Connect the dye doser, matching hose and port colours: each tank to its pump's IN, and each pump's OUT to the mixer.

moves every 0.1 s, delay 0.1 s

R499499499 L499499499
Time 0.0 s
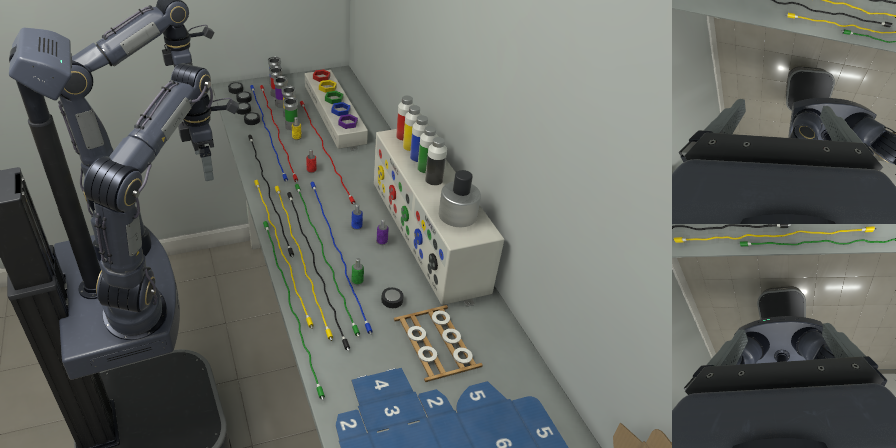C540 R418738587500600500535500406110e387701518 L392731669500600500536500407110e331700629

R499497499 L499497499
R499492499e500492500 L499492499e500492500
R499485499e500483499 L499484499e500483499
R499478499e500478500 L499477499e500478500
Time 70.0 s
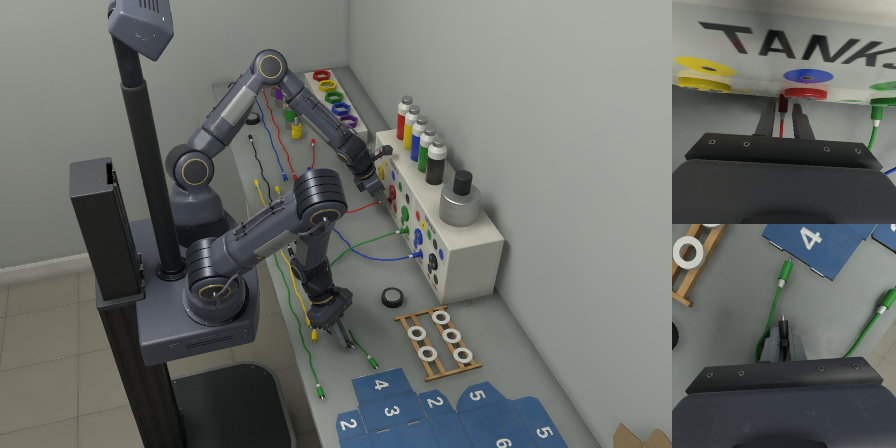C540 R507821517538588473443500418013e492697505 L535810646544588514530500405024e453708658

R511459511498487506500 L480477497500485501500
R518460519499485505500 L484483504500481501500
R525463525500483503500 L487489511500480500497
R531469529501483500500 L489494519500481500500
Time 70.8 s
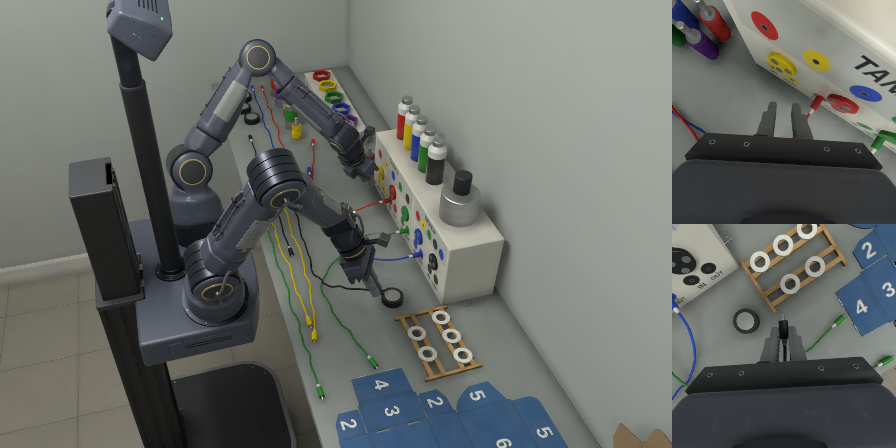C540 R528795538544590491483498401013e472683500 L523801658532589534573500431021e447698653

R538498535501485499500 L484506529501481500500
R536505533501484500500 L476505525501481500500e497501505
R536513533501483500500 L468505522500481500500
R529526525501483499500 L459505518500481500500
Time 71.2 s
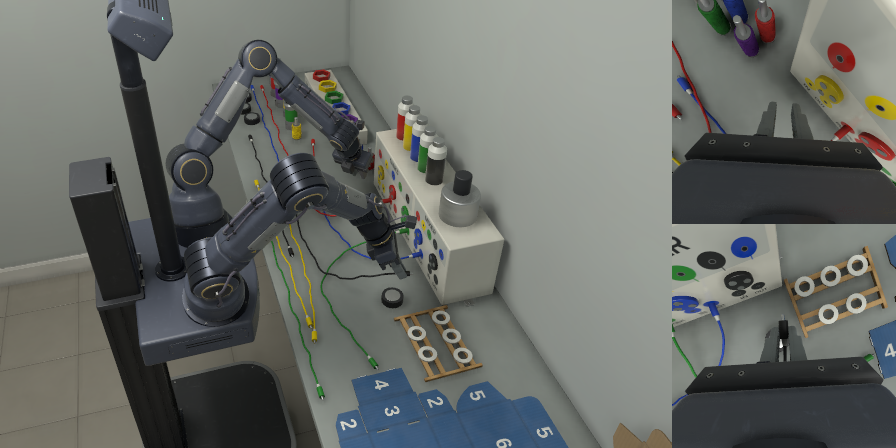C540 R544796553545589502506499400013e482689505 L515803670521588542589500455021e446699654

R521536515501485498500e530528508 L452505513500481501500
R514535507501488498500 L445505508500482501500
R510529504501491499500 L442505505500483501500
R508516502 L442505502500484502500
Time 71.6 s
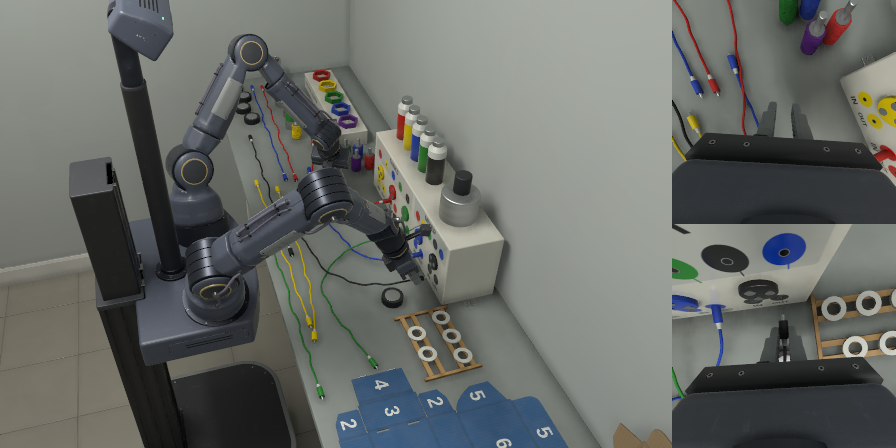C540 R553809559545589512526500403013e494699508 L495806675509589546598501480021e440695654

R508508502500498500500 L440505500499484502500
R505501501 L443505499500485501500
L443506498500485501500
L446508498500485500500e487496503
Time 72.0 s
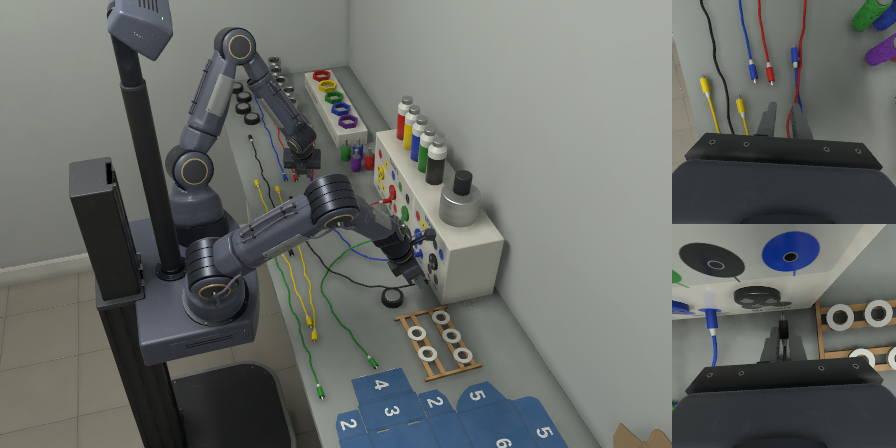C540 R557812560544589513529500404013e498704509 L470808675496589546600502504021e432690653

L452510499501485498500e491499505
R499500500 L466511500502488498500e499503505
L482510499501491499500
L493506499
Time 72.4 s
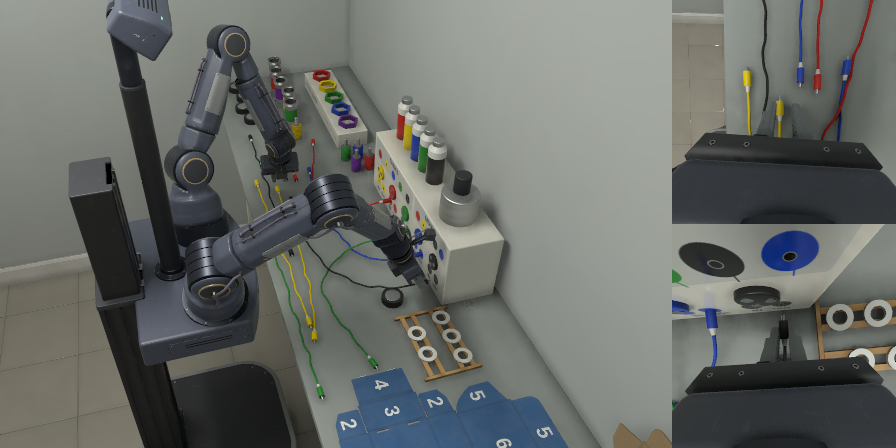C540 R556813560544589513529500404013e498704509 L453813674489588546597500523021e428689655

L498502499
hold
hold
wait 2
R503498501 L499510500500498500500
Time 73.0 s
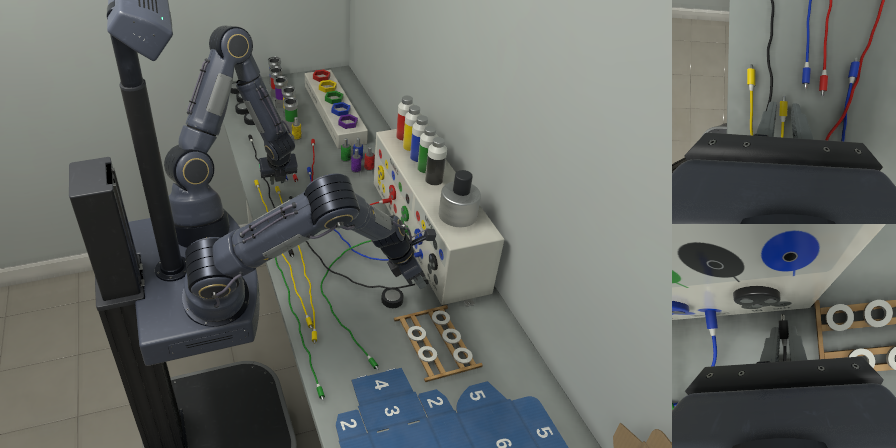C540 R557813560544589513529500404013e498704509 L452814674488588545597500525021e430690655

R508498502499500501500 L499521500500497500500
R511499503 L500523500
R511499504500500499500 L500518500500499500479
R510498503501500498500 L499510500
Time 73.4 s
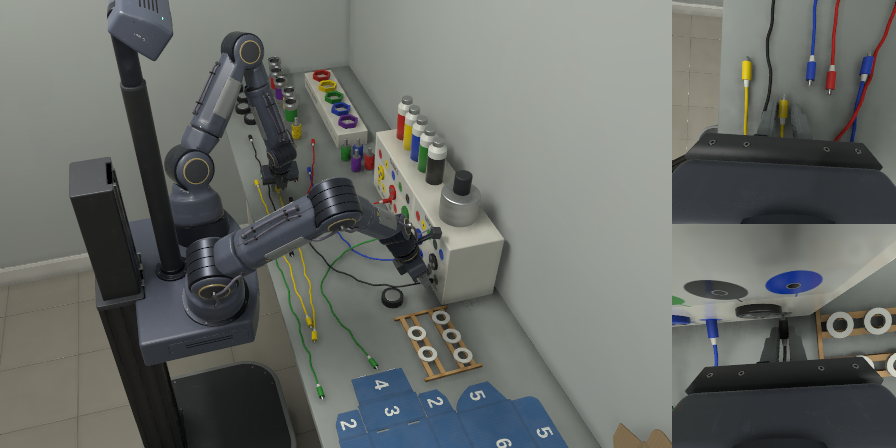C540 R560812562544589513529499404013e499706510 L452823674486588545596500528021e438696659

R512499503501500498500
R516499504501500497500
R519499504501500496500
R516498504
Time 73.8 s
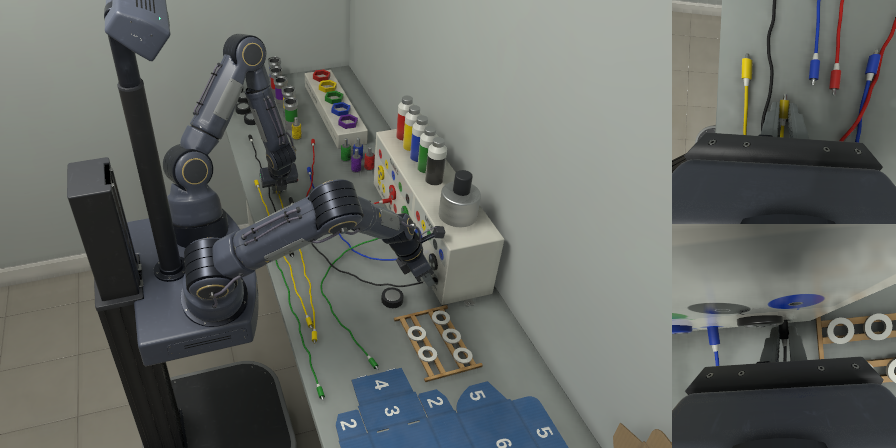C540 R562812562544589513529499404013e500707510 L451823674487588545596500528013e438697659

R514498503
R506499501501500498500
R497499498501500499500
R496499498
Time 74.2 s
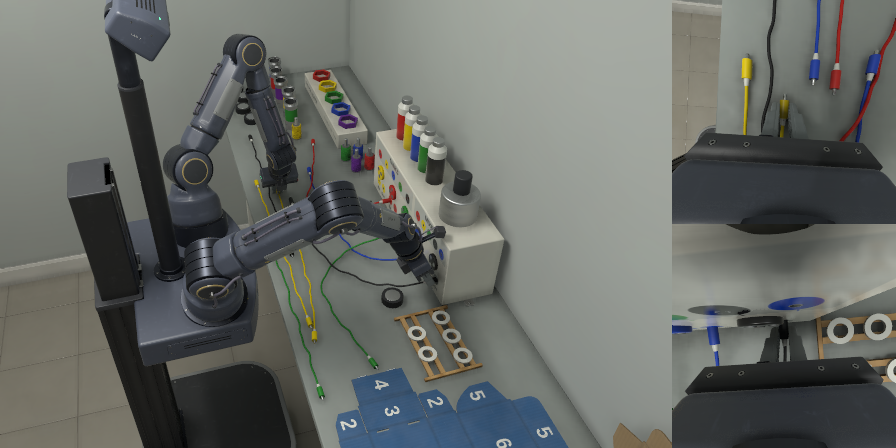C540 R562812562543589513529500404013e500707510 L452823674486588545596500529012e438697659

R496499499500500500500
hold
hold
R496499499500500500512
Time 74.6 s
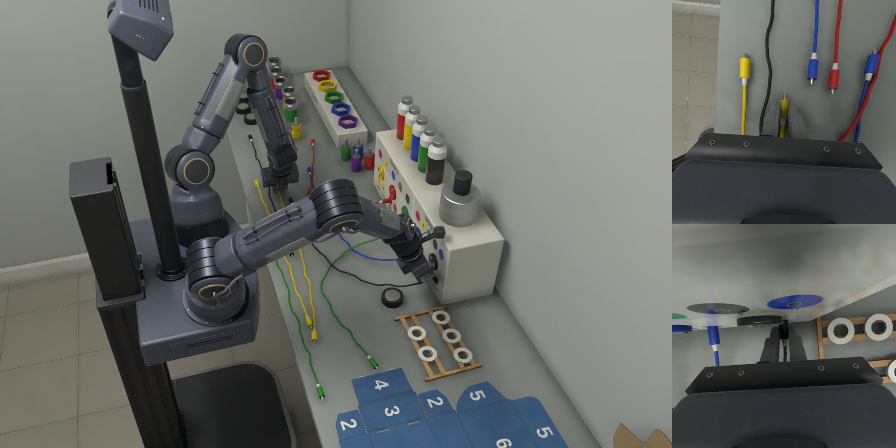C540 R562812562544589513529500404013e500707510 L452823674486588545596500528012e438697659

hold
hold
hold
R497497499 L499499499500501500500
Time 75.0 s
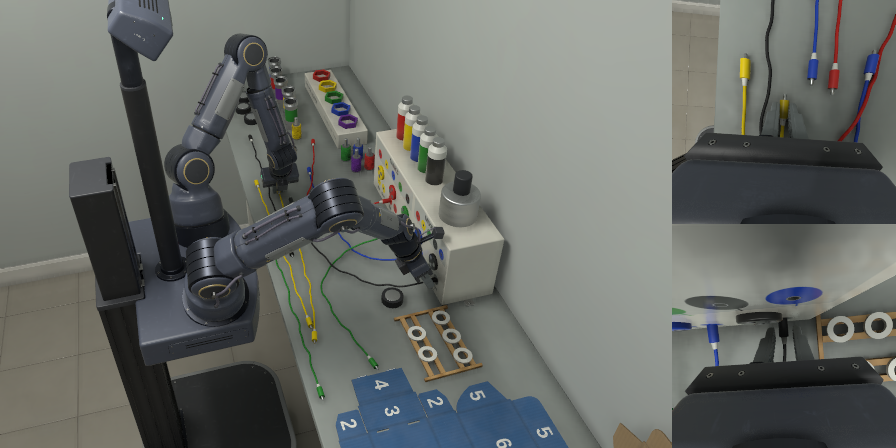C540 R561812562544589513529500404025e499706509 L452823674487588545596500528012e438697659

R492490498500499500500 L502491496500504500500
R485481496500497500500 L507482492500508501500
R480475493499492501500 L513476484499512503500
R478475490499486502500 L518476478498515504500
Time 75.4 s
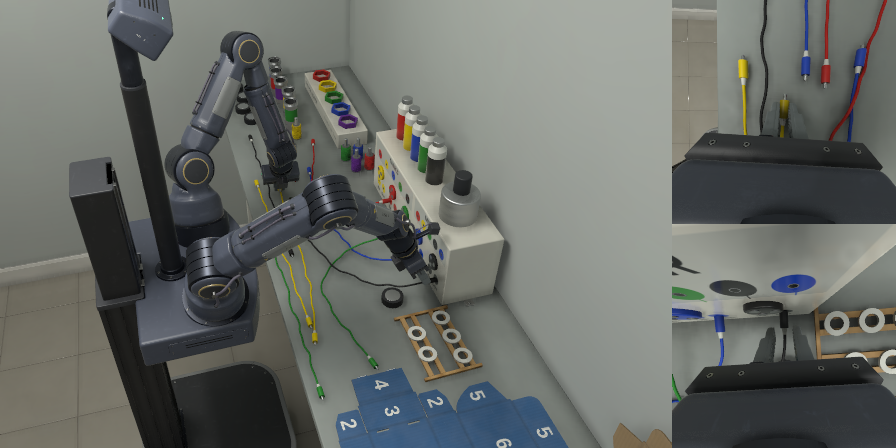C540 R557807561543589514532500405025e497703507 L454818672489588546598501520012e436694657

R480479481500482502500 L523480473498517504500
R482484471501481501500 L527484469498518502500
R483487463501481500500e479501448 L530487466499518500500
R484489460501481499500 L531490466500517499500
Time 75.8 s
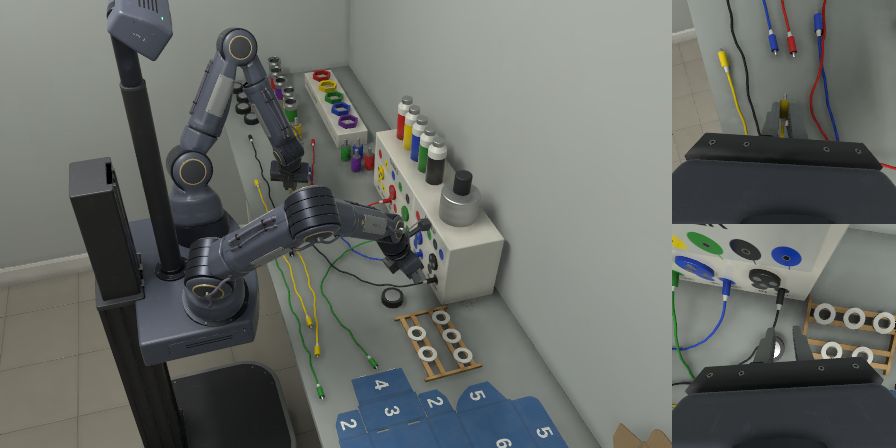C540 R548798549536590526558501418025e486698487 L467810659499589545600506492012e435689650

R485490457501481499500 L533493464500518499500
R485491456501481499500 L533496463500518499500
R485492455500481500500 L533497464500518499500
R485493453500480500500 L533498466500518499500
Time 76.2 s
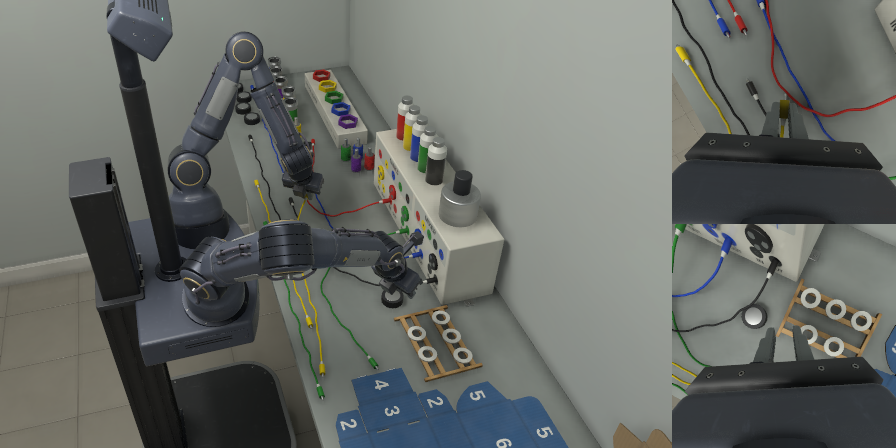C540 R543795533529589535576501435025e478700471 L479808645510589544595505469012e440689646

R486493454501481499500e472519461 L531498472499518500500
R486493454501481499500e473520465 L531499478499518500500
R485493453500481499500e474519471 L530500484499518501500
R485493452500481500500 L530501489499518502500
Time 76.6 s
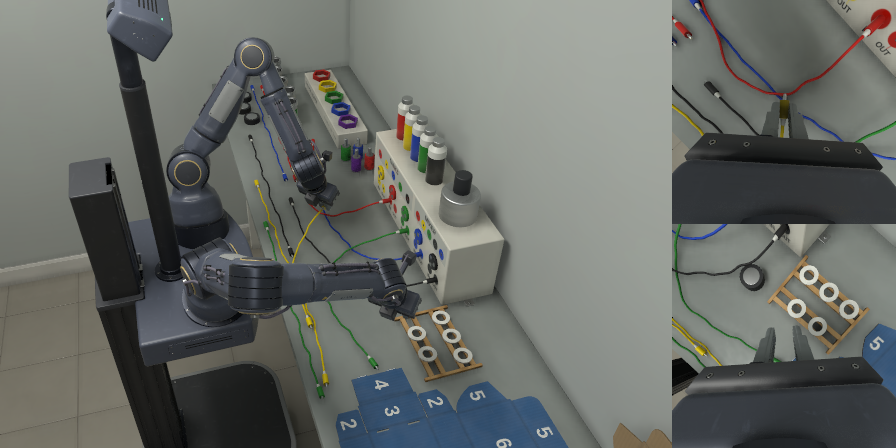C540 R537792513519588543591500458025e465707454 L494807634521589540583505445012e446691642

R485493452500481500500 L528501498498517502500
R485493453500481500500 L527502506498517502500
R485494455500482499500 L526503516497517502500
R486494457500483499500 L526504524497518501500
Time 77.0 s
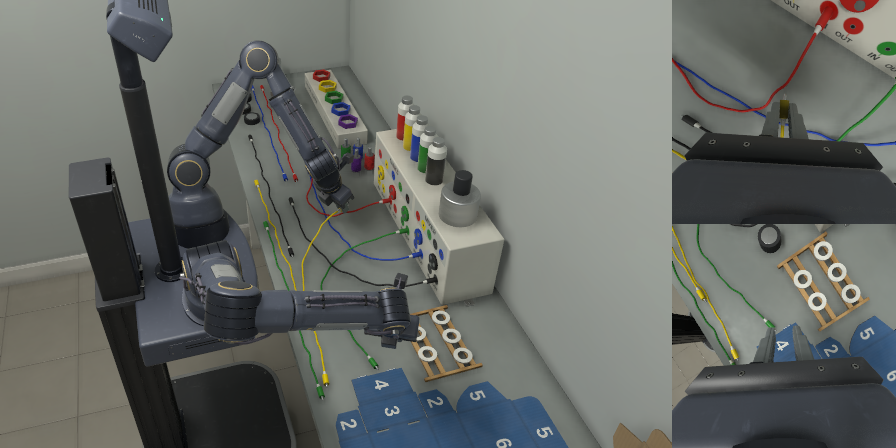C540 R531788490506588547599500488025e454715444 L508809635527592530564506423012e449696646

R489495468499487500500 L524505531498517498500e493511526
R492497477499491500500 L524505537498517495500
R496499489 L523505538499517493500
L521504537501516493500
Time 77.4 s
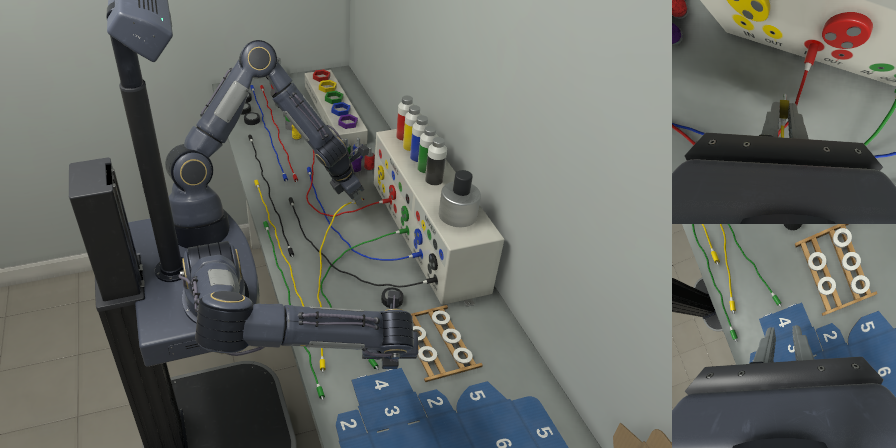C540 R528787479500588547600499502025e452717442 L518811649538590519543501410012e446700657

L518503531501513495500
L516502523500509497500
L513501515500505499500
L509500507
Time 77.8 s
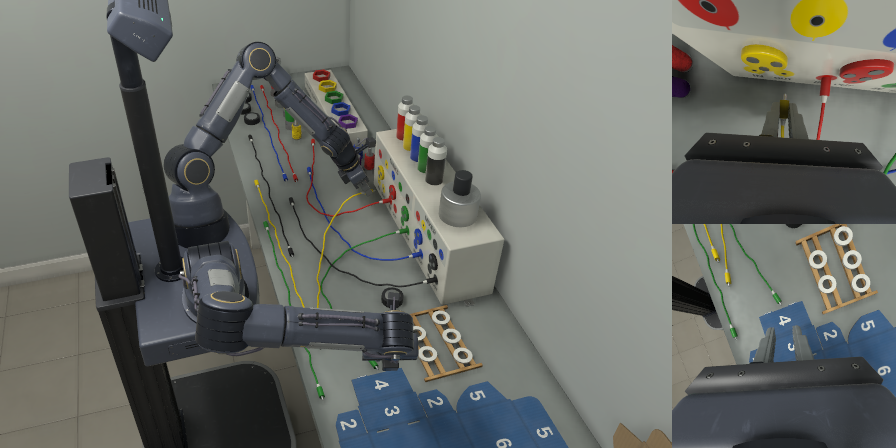C540 R528787479500588547600500502025e452717442 L525812659545588514530500405012e444704662

L505499503
hold
hold
hold
hold
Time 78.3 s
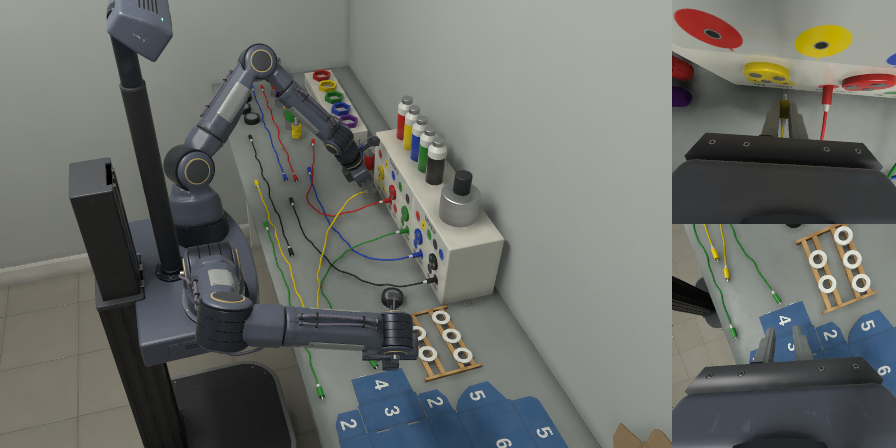C540 R528787479500588547600500502025e452717442 L527812660545588514529500404012e445706664

hold
R498498502 L498500501
hold
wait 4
L504500502
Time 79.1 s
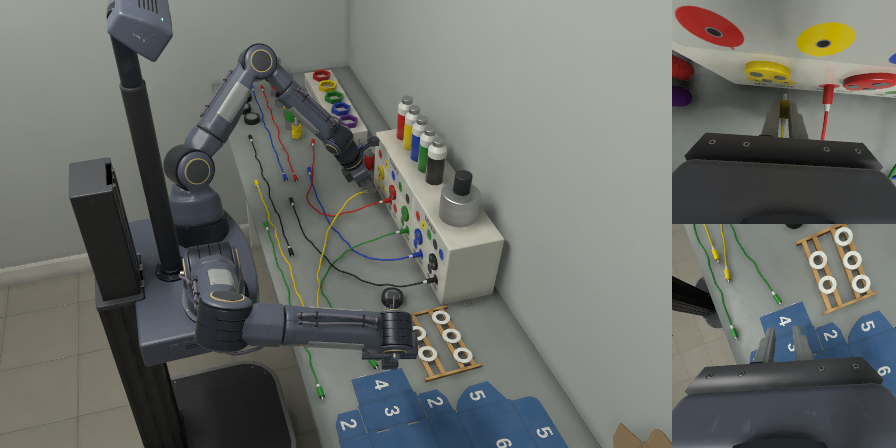C540 R528787480500588547600500502025e452717442 L527813660545588514529500404012e445706664

L509500504500501500500
L511499504500501499500
L512499504
L511499503501500498500
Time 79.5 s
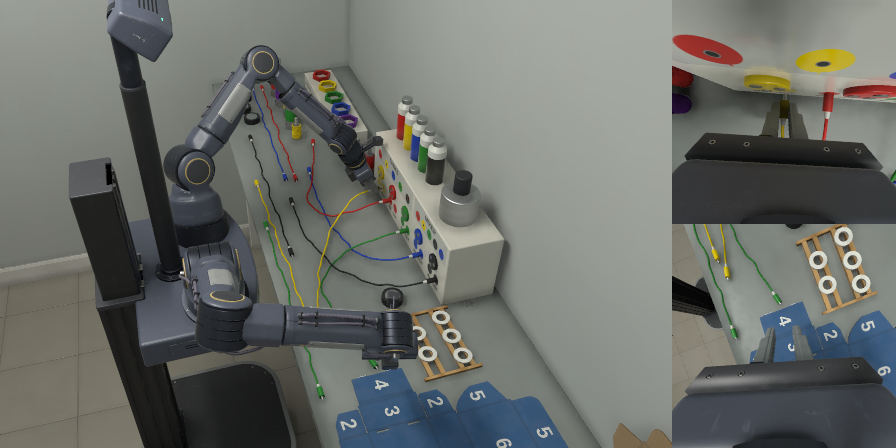C540 R528787480500588547600500502025e452717442 L530813662545588513529500404012e446708664

L511499505501500498500
L515499506501500497500
L517499506
L515499506501500496500
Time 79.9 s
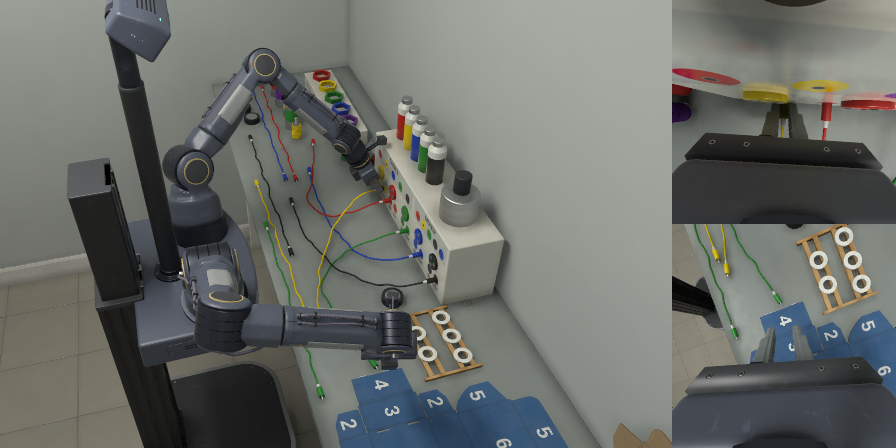C540 R527787479500588547600499502025e452717442 L533813662545588514529500404012e448711665

L513499506501500496500
L505499503500500497500
L497500501500500499500
L495500500500500500500
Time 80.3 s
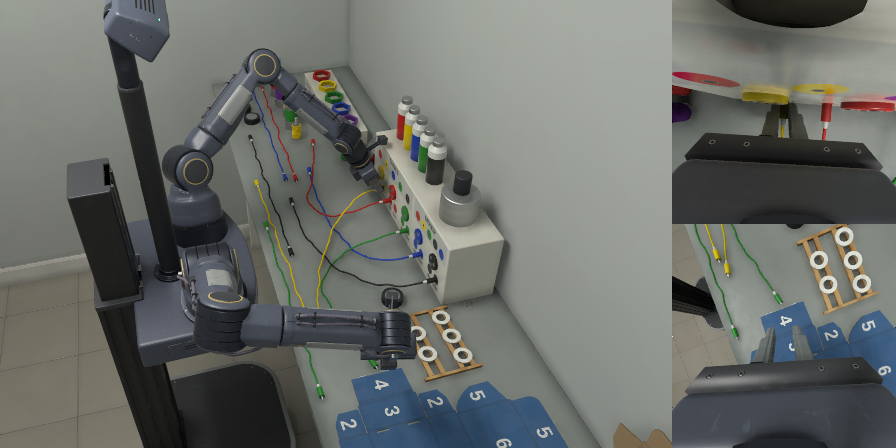C540 R527787479500588547600500502025e452717442 L533813662545588513529500404012e448710664

hold
hold
hold
L496500500500500500512
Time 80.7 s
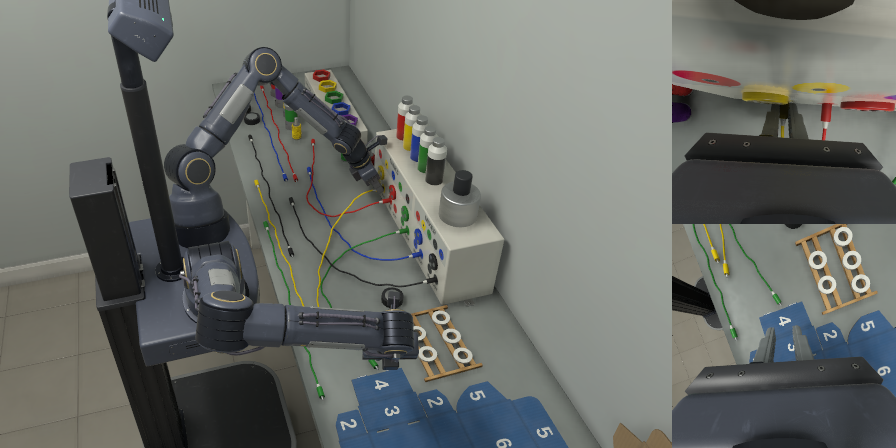C540 R528787480500588547600500501025e452717442 L533813662545588514529500404012e448709664

hold
L496500500500500501500
L497499500
L498497500
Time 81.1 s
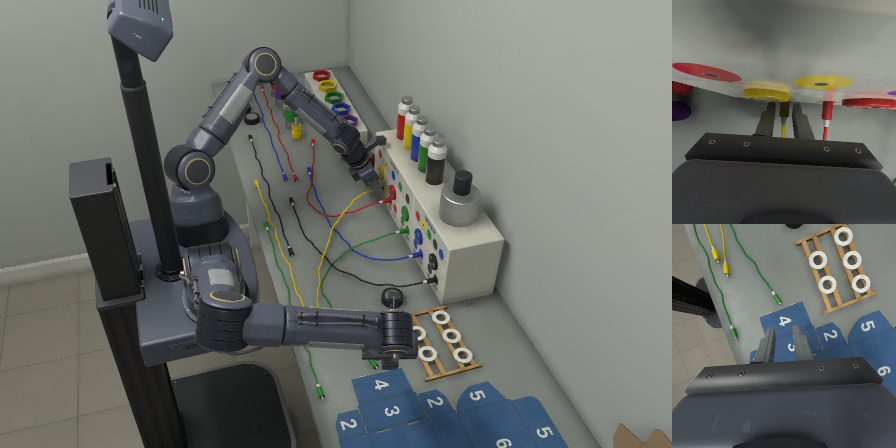C540 R527787480500588547600500502025e452717442 L532813662545588514529500404024e447709664

L491490498500499500500
L484481496500497500500e486484498
L479476496500491501500
L476477497499485502500
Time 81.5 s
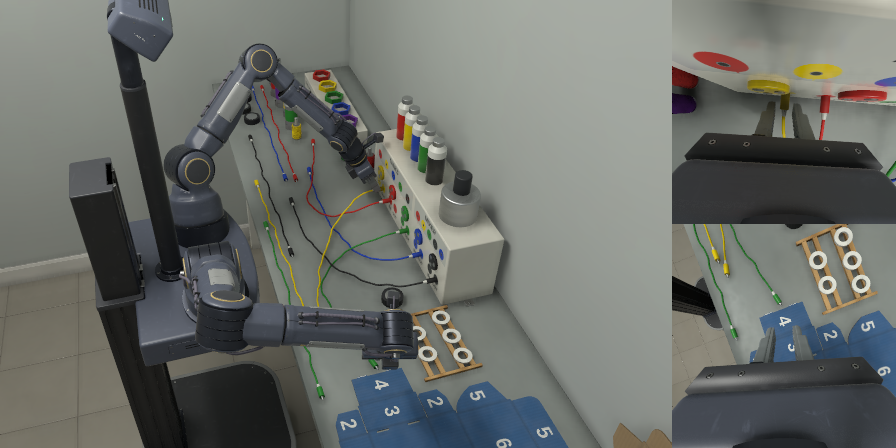C540 R528787480500588547600500502025e452717442 L529809661545588515530500405024e444706664

L470483497499482503500
L462489499499481504497
L454495501499482504500
L448499502500482504500
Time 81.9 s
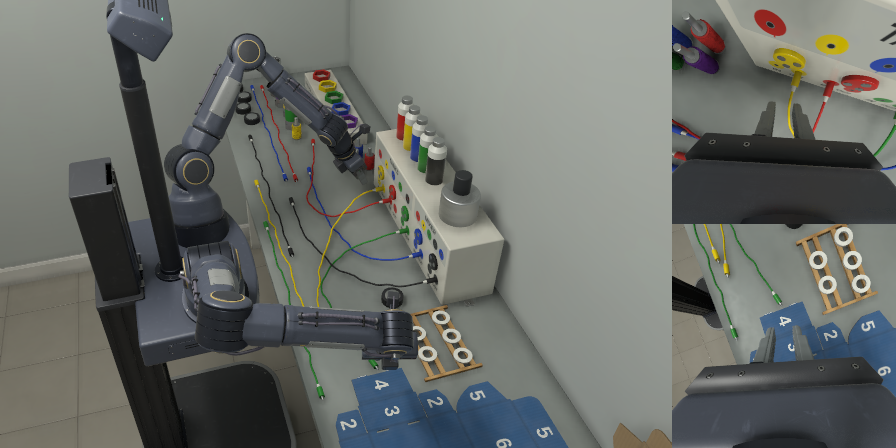C540 R528787480500588547600500502025e452717442 L517801660536590524553501415024e438696658

L444502503500482504500
L443504503500482503500e480487495
L442505504500482504500
L442505505500482504500
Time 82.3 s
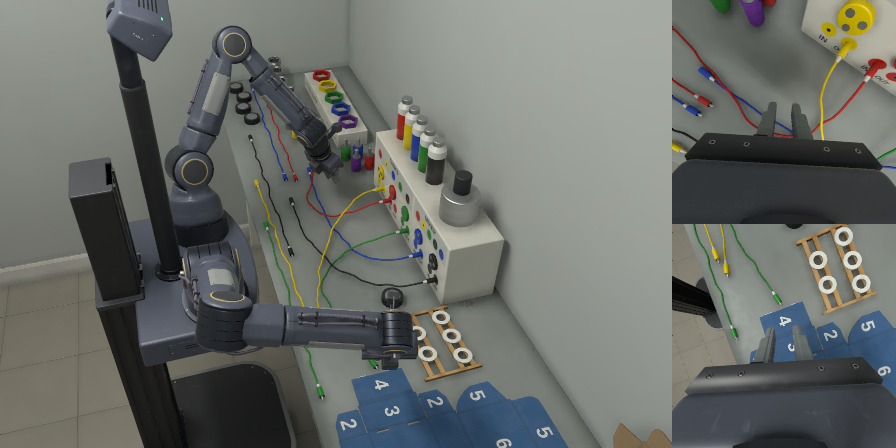C540 R528787480500588547600500502025e452717442 L494802661525592532573504432021e429688654

L445506507500481504500
L448506509500481504500
L451506511500481503500
L453506514500481503500
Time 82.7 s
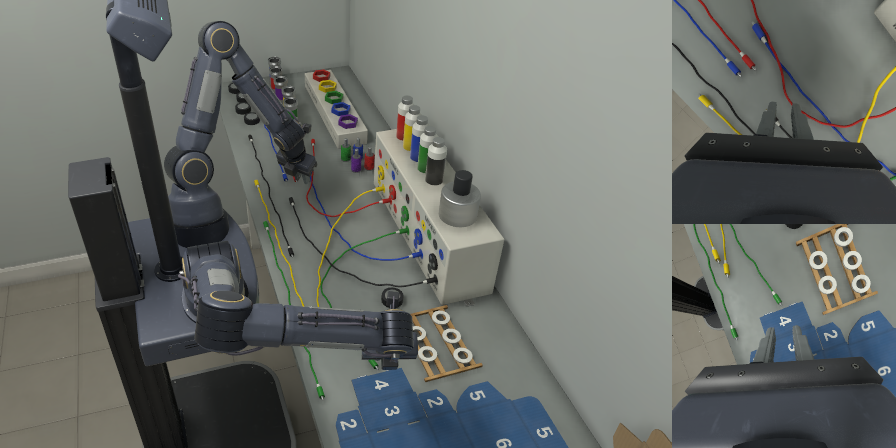C540 R527787480500588547600500502025e452717442 L471804663510593537589508454021e422685652

L457506516500481502500
L460506518500481502500
L465505520501481500500
L469505521502482499500
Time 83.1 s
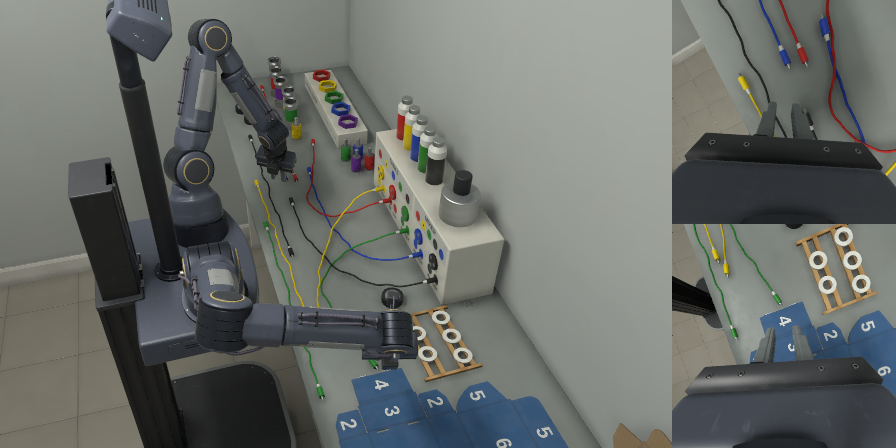C540 R528787480500588547600500502025e452717442 L452807669497593538598511481021e417683652

L472506521504483497500
L475507520506483495500
L478508517507485494500
L481509515507486494500
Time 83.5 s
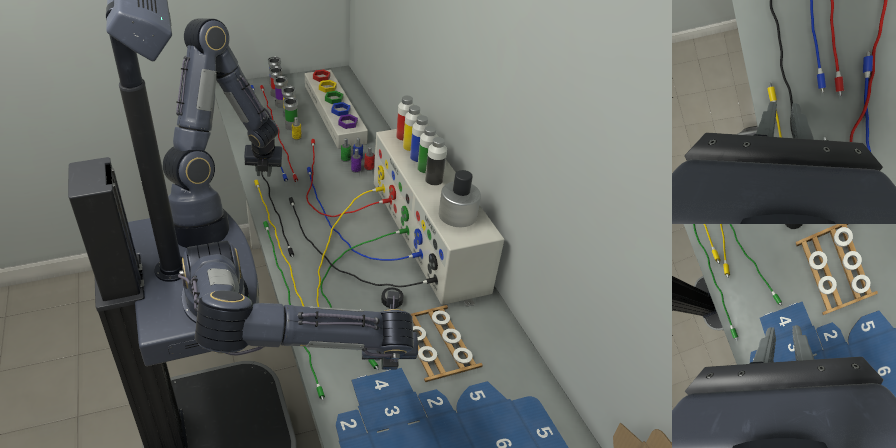C540 R528787480500588547600500502025e452717442 L440809678491591541599507507021e415684654

L487510510505489496500
L492510506503492498500
L496506503501495499500
hold
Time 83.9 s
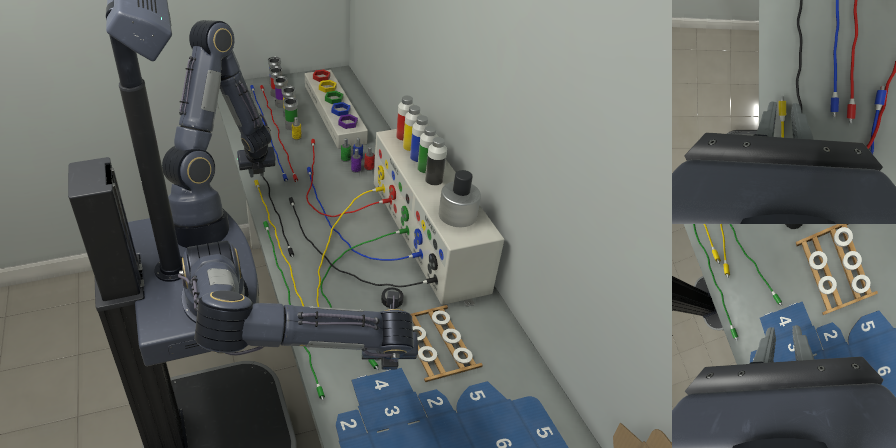C540 R528787480500588547600500502025e452717442 L435814683489588546597500524021e418687657

L499500500
hold
L500501500
L499506500500497500500
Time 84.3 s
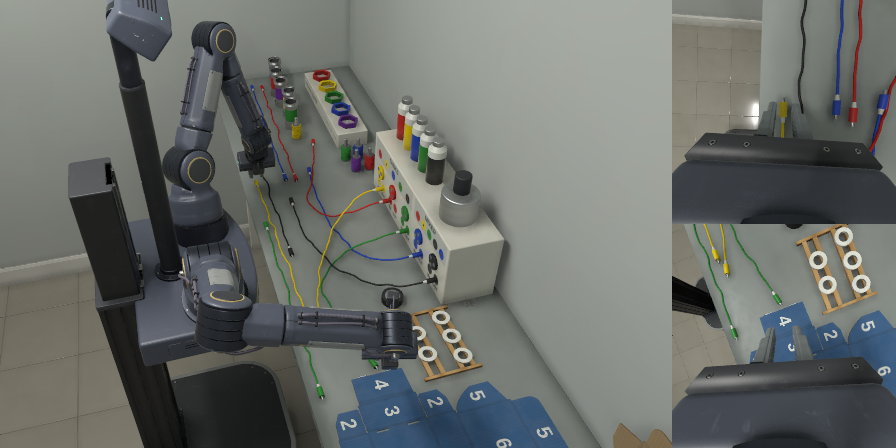C540 R527787480500588547600500502025e452717442 L434814683488588546597500526021e419688658

L499512500500495500500
L499516500500495500500
L499516500
L499515500
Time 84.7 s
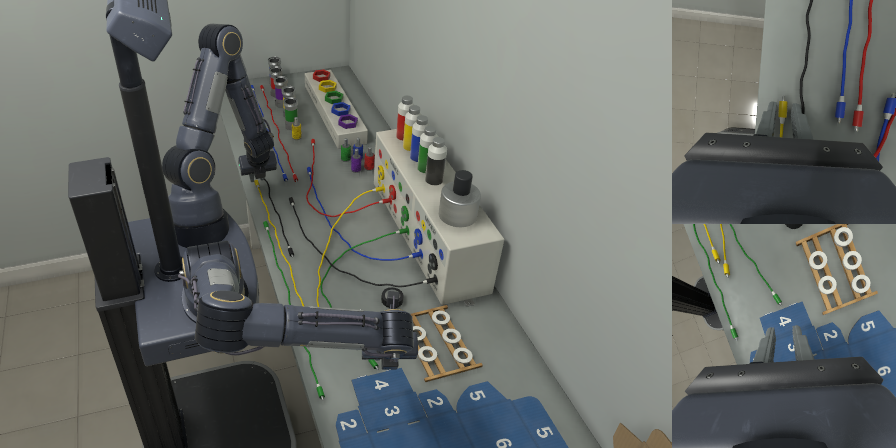C540 R528787480500588547600500502025e452717442 L434820683485588545595500531021e425693662

L499511500
L499506500
hold
L499502500499500500479
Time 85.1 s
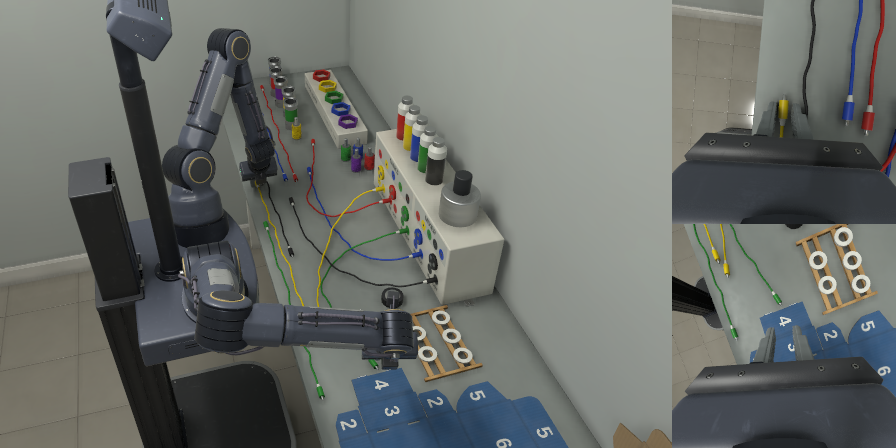C540 R527787480500588547600500502025e452717442 L434823683485588545595500531021e427695664

hold
hold
hold
hold
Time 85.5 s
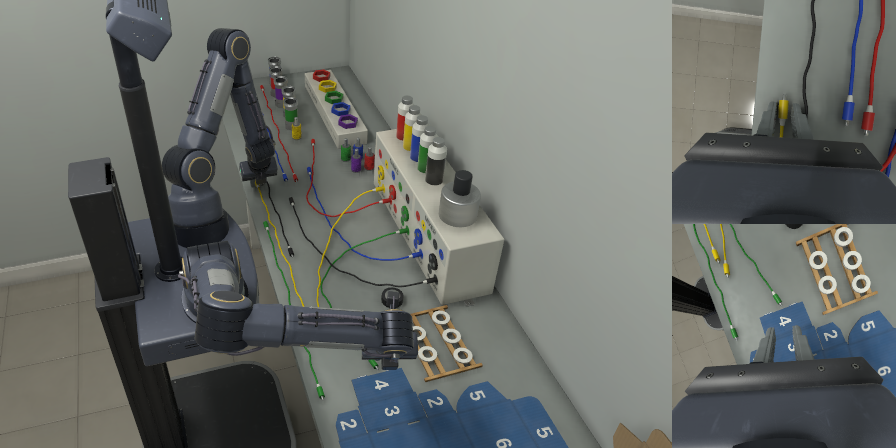C540 R527787480500588547600500502025e452717442 L434823683485588545595500531021e427695664

hold
hold
hold
L501493499499504500500
L504483497499509500500
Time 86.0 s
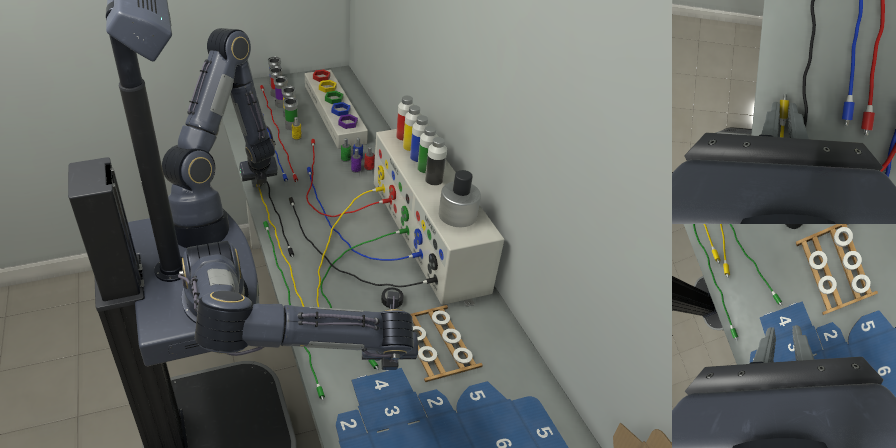C540 R528787480500588547600500502025e452717442 L435823683485588545595500531012e427695664

L507477493496512503500
L511477489494514506500
L516480485492515507500
L519484483492516506500
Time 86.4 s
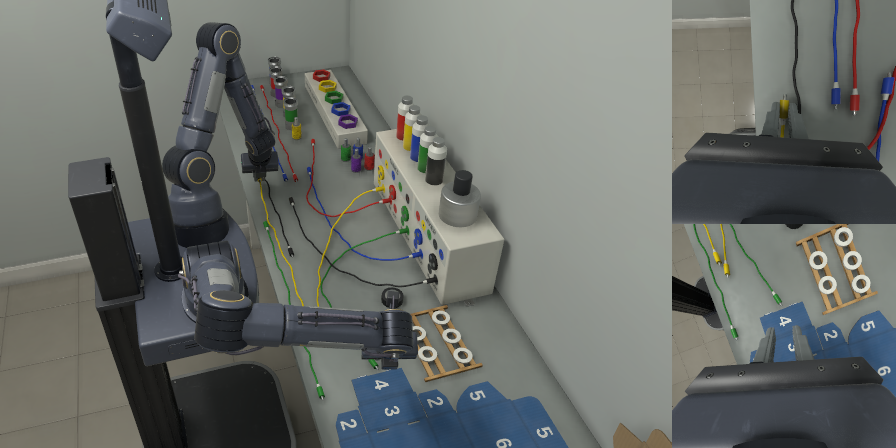C540 R527787480500588547600500502025e452717442 L438815680488590542599506516012e421688657

L523487481495517504500
L526489478497519502500
L530492476498519501500
L532495475499519500500
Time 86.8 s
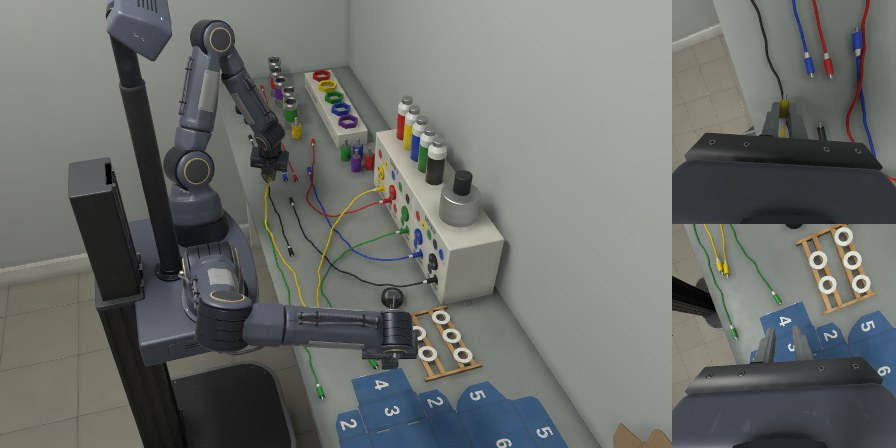C540 R528787480500588547600500502025e452717442 L448809672492592538599512490012e419684653

L535497478499519500500
L536499483498519500500
L537500488497519499500
L537501492497518498500e510508506
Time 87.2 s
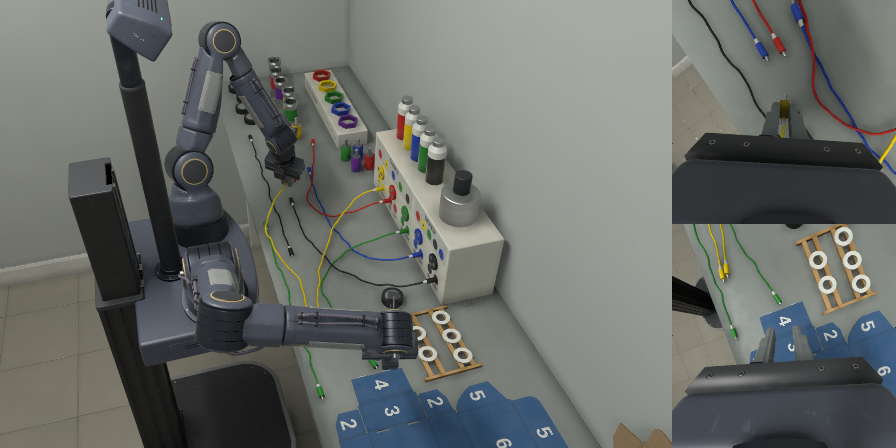C540 R528787480500588547600500502025e452717442 L463808662502593537592513462012e424685652

L539501496497518498500
L540502500497519498500
L541503503497519498500
L540504506497518497500
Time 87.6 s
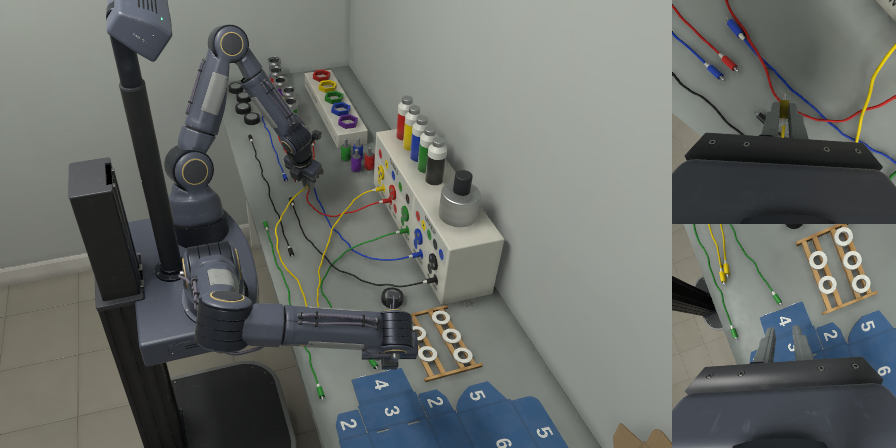C540 R528787480500588547600500502025e452717442 L482809660515594529576508436012e430690655

L541504508497519496500
L541504510498519495500
L540503510500518493500
L537502510502516491500
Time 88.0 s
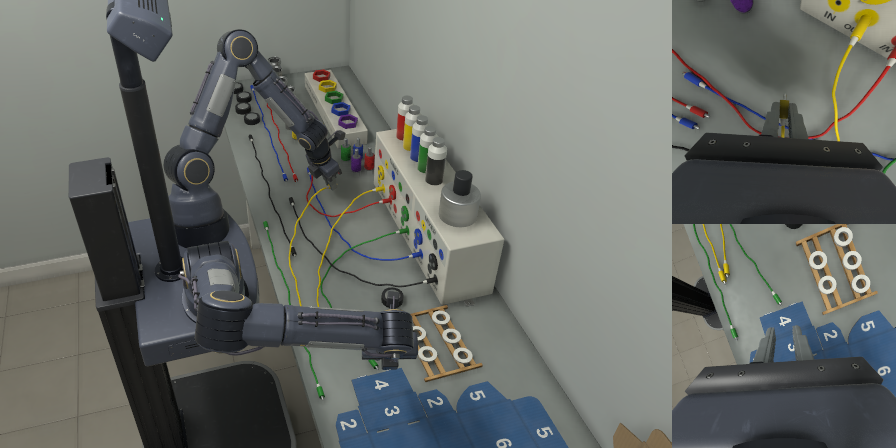C540 R528787480500588547600500502025e452717442 L500811664527594520556502417012e435696661

L535502509503516490500
L535502509504516491500e509516511
L531502508503513494500e508517513
L526502508501510496500e506517512
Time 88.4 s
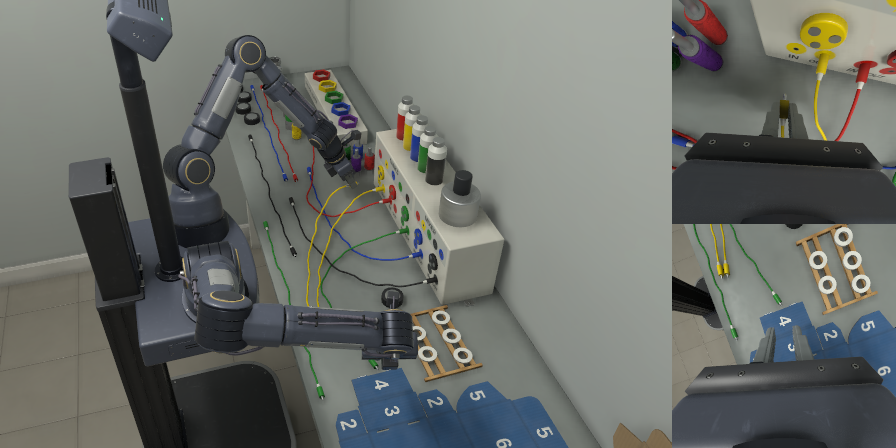C540 R528787480500588547600500502025e452717442 L516812668542589517536500407012e439703665

L519501506500506498500
L513500504
R499499500 L506499502
hold
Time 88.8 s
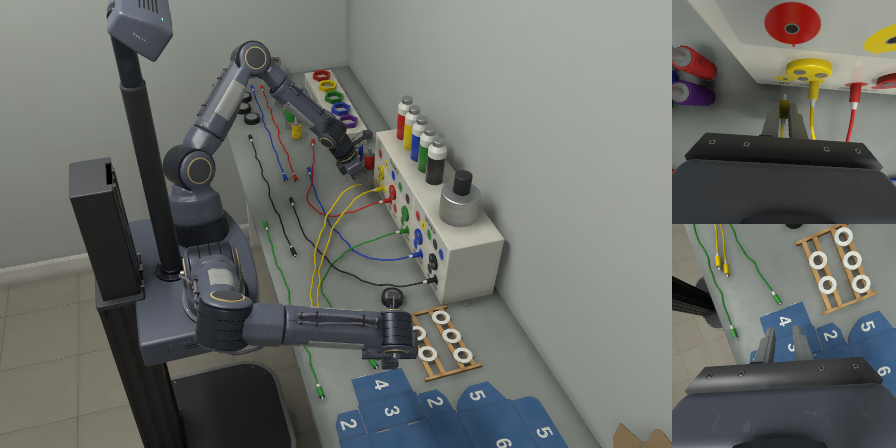C540 R528787480500588547600500502025e452717442 L523813670545588514529500404012e440707667

L499499500
hold
L500499501
L505499502
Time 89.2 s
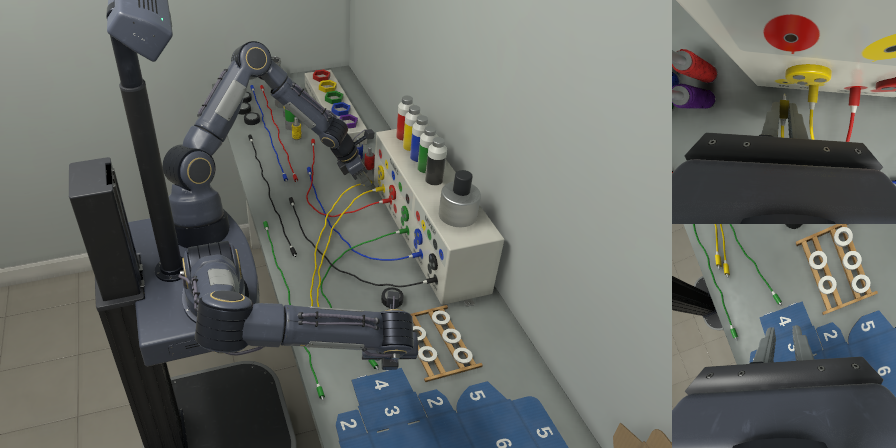C540 R528787480500588547600500502025e452717442 L524812670545588514529500404012e440707667

L510499504500501501500
L511499504500501500500
L511499504500500499500
L511499504
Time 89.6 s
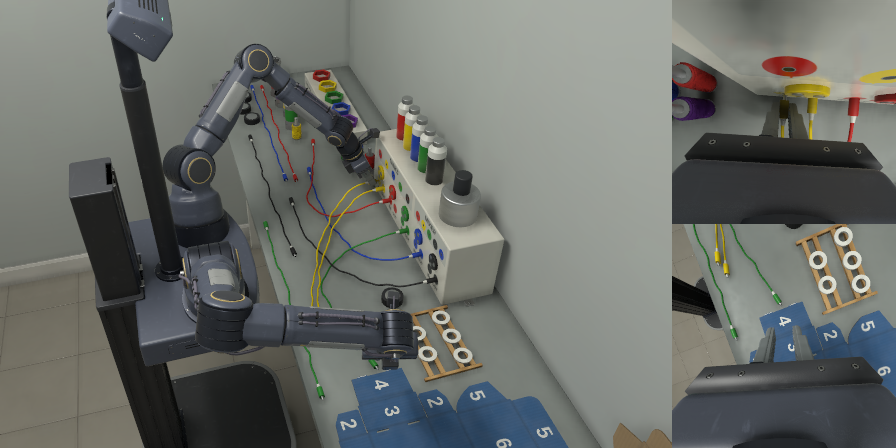C540 R528787480500588547600500502025e452717442 L528812672545588513529500404012e442710669

L513499503501500498500
L517499505501500496500
L520498506501500495500
L520497506
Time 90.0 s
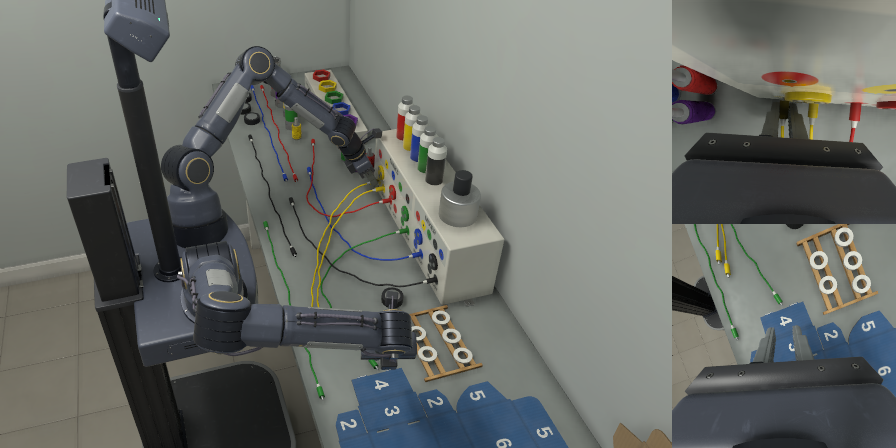C540 R527787479500588547600499502025e452717442 L529813672544589514529500404013e443712669

L517496505
L507496502501501496500
L499496500500501498500
L497496499
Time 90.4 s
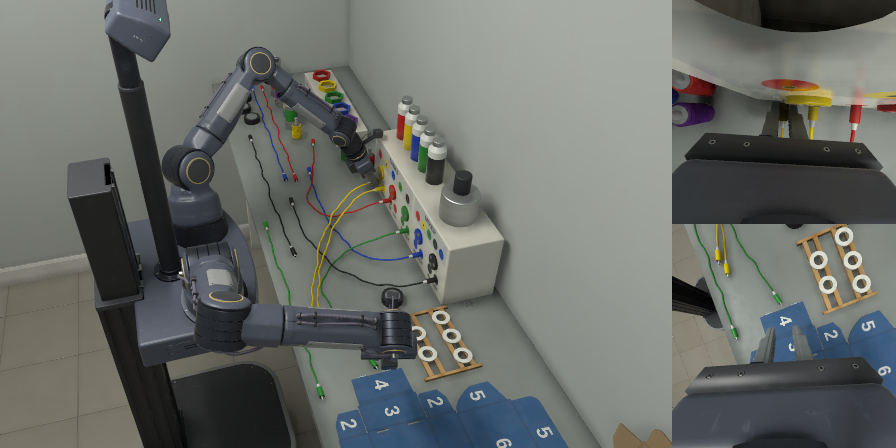C540 R528787480500588547600500501025e452717442 L530813672544589513529500404013e443711669

hold
hold
L499497499500500499500
L500499500500501500510
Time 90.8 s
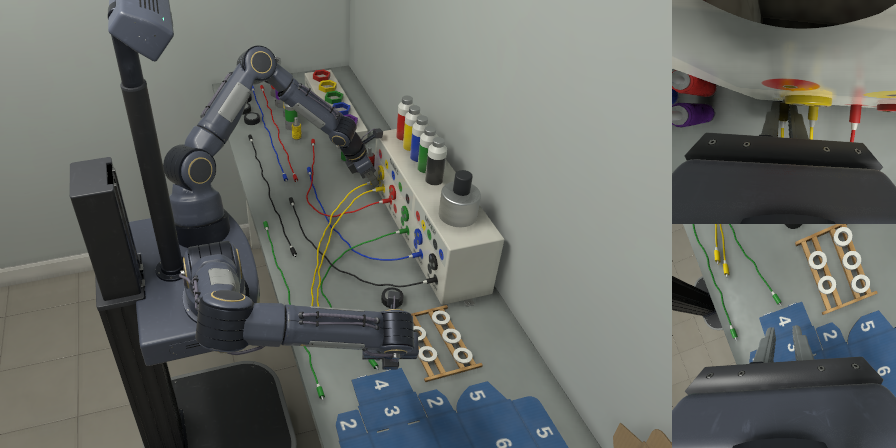C540 R528787480500588547600500501025e452717442 L530813672544589513529500404013e443711669

hold
hold
hold
hold
